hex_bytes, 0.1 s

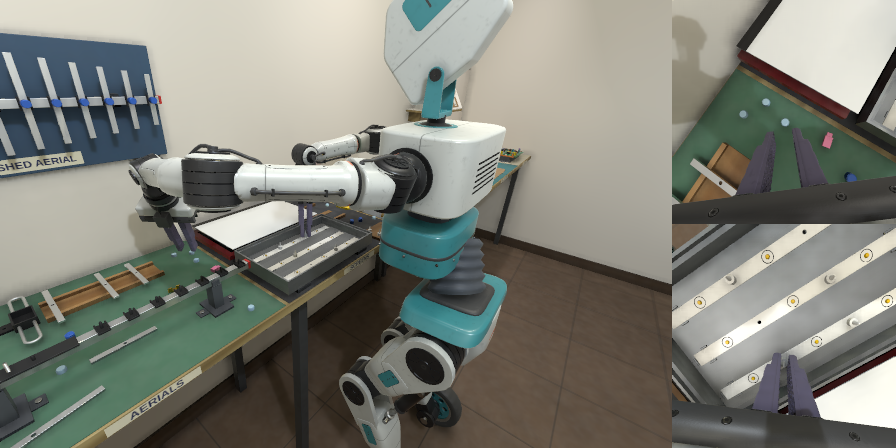R -87 468 927, 0 100 0, -98 0 -18, 10. L -401 434 759, -1 93 38, 100 0 1, 26. Base. Camera 1306, 1 42 91, 100 -3 0

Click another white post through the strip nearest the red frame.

80080080D800800800CF9800800800800800800CCD800800800
